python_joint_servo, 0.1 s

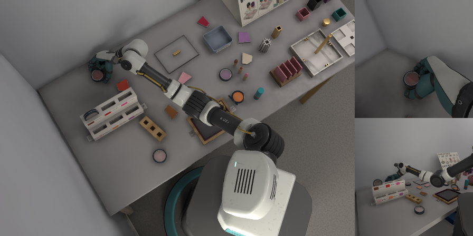R joints 49 19 62 42 -62 20, 711 -301 14, 20 61 -77, 95 -31 0, 46, tips 15 5 124, 15 88 125, 6 44 74, -10 40 66, -22 39 59. Torso joints 267. Base. Camera 217 169 1485, 8 -27 -96, -93 -37 3
arm.servo_j([0.859, 0.323, 1.079, 0.726, -1.074, 0.345])
arm.gripper.move(0.046)
arm.move_thumb(0.015, 0.005, 0.124)
arm.move_index(0.015, 0.088, 0.125)
arm.move_middle(0.006, 0.044, 0.074)
arm.move_ring(-0.010, 0.040, 0.066)
arm.move_little(-0.022, 0.039, 0.059)
torso.move(0.267)
base.move(0.000, 0.000, 0.000)

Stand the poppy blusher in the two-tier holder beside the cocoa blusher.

arm.servo_j([0.858, 0.323, 1.076, 0.725, -1.072, 0.344])
arm.gripper.move(0.041)
arm.move_thumb(0.015, 0.010, 0.124)
arm.move_index(0.015, 0.083, 0.125)
